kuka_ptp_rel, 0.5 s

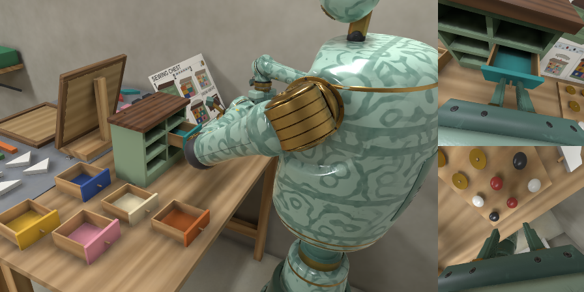R joints 34 47 -26 94 112 -137 -88, 429 -368 118, -12 7 -99, -31 -95 -3, 50. L joints 57 -3 -83 83 40 -116 -53, 510 -61 135, 75 14 -64, 17 -99 -1, 22. Torso joints 415. Base. Camera -166 798 716, 49 -72 -49, -81 -59 5

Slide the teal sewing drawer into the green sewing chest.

L: PTP_REL {A1 4.80, A2 -0.45, A3 -0.30, A4 -9.28, A5 -0.87, A6 11.48, A7 -6.85}
